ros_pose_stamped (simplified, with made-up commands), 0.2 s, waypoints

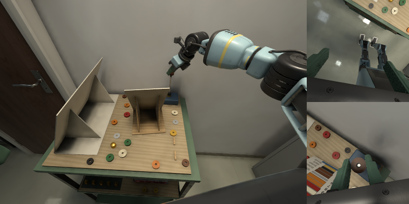R 714 -236 223, 46 27 -84, 53 -85 1, 29. L 260 240 388, 0 0 -100, 0 -100 0, 110. Base. Head -12 43. Camera 139 -17 561, 72 -15 -68, -21 -98 0
right_pose: {position: {x: 0.7137, y: -0.2360, z: 0.2226}, orientation: {x: -0.923, y: -0.264, z: -0.270, w: 0.070}}
right_gripper: {position: 0.0290}
left_pose: {position: {x: 0.2601, y: 0.2398, z: 0.3884}, orientation: {x: -1.000, y: 0.000, z: 0.000, w: 0.000}}
left_gripper: {position: 0.1100}
base: {forward: 0.0000, left: 0.0000, turn_left: 0.000}
head: {pan: -0.207, tilt: 0.747}

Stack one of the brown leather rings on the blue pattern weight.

right_pose: {position: {x: 0.7137, y: -0.2360, z: 0.2196}, orientation: {x: -0.923, y: -0.264, z: -0.270, w: 0.070}}
right_gripper: {position: 0.0243}
left_pose: {position: {x: 0.2600, y: 0.2398, z: 0.3884}, orientation: {x: -1.000, y: 0.000, z: 0.000, w: 0.000}}
base: {forward: 0.0000, left: 0.0001, turn_left: 0.000}
